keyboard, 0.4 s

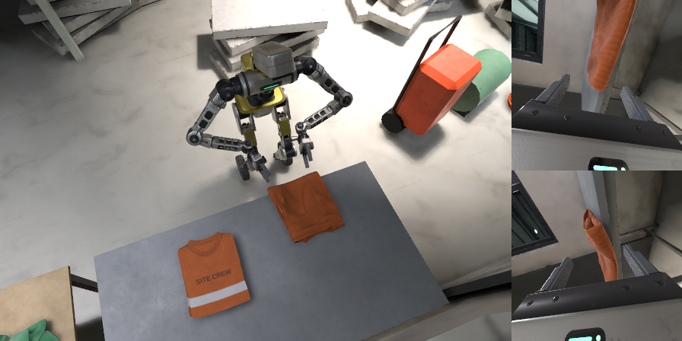R 5 1597 773, 53 13 -84, -3 99 13, 93. L 229 1598 858, 15 12 -98, -6 99 12, 93. Base. Camera 2430, -3 89 45, 100 4 0

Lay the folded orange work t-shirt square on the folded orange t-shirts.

R> f17 w3 k6 l2 L> a1 f16 w2 k5 l2
